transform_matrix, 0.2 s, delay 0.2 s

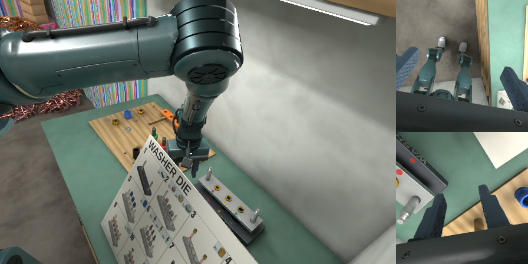R 149 -574 98, 0 -1 -100, 6 100 -1, 44. L 457 -15 438, 0 0 -100, 0 -100 0, 110. Base. Camera -308 -421 637, 74 -28 -62, -26 -96 12
right matrix: -0.998 0.056 0.004 0.149 0.056 0.998 -0.010 -0.574 -0.005 -0.010 -1.000 0.098; gripper: 0.044
left matrix: 1.000 0.001 0.000 0.457 0.001 -1.000 0.000 -0.015 0.000 0.000 -1.000 0.438; gripper: 0.110
base: 0.000 0.000 0.000

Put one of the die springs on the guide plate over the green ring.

right matrix: -0.943 0.333 0.004 0.214 0.333 0.943 -0.007 -0.540 -0.006 -0.005 -1.000 0.089
left matrix: 1.000 0.001 -0.001 0.457 0.001 -1.000 -0.001 -0.015 -0.001 0.001 -1.000 0.438
